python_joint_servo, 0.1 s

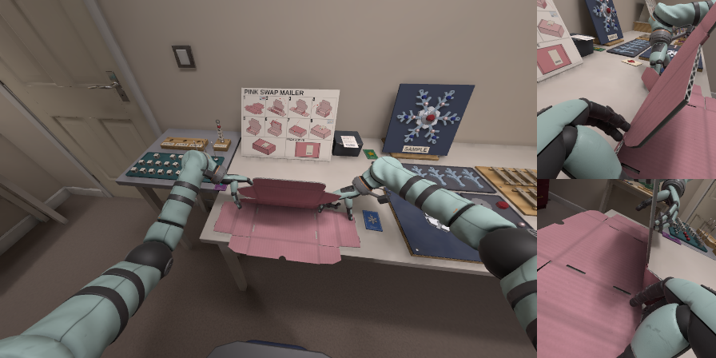R joints 68 46 -59 61 141 -86 -30, 548 -173 10, -33 7 -94, 22 98 0, 62, tips 13 -12 103, 13 90 103, 5 37 62. L joints 51 19 2 67 115 -121 31, 540 119 64, -58 -47 -67, -67 74 7, 63, tips 13 -2 104, 19 -78 105, 3 -77 105. Torso joints 193. Base. Camera 177 9 535, 70 8 -71, 10 -99 -2
right.servo_j([1.183, 0.806, -1.033, 1.061, 2.469, -1.505, -0.527])
right.gripper.move(0.062)
right.move_thumb(0.013, -0.012, 0.103)
right.move_index(0.013, 0.090, 0.103)
right.move_middle(0.005, 0.037, 0.062)
left.servo_j([0.886, 0.333, 0.034, 1.173, 2.009, -2.118, 0.545])
left.gripper.move(0.063)
left.move_thumb(0.013, -0.002, 0.104)
left.move_index(0.019, -0.078, 0.105)
left.move_middle(0.003, -0.077, 0.105)
torso.move(0.193)
base.move(0.000, 0.000, 0.000)

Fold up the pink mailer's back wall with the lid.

right.servo_j([1.175, 0.793, -1.034, 1.040, 2.468, -1.505, -0.542])
right.gripper.move(0.047)
right.move_thumb(0.006, -0.003, 0.105)
right.move_index(0.011, 0.082, 0.105)
right.move_middle(0.005, 0.037, 0.063)
left.servo_j([0.909, 0.332, 0.021, 1.114, 2.058, -2.188, 0.424])
left.gripper.move(0.060)
left.move_index(0.017, -0.073, 0.105)
left.move_middle(0.003, -0.076, 0.105)
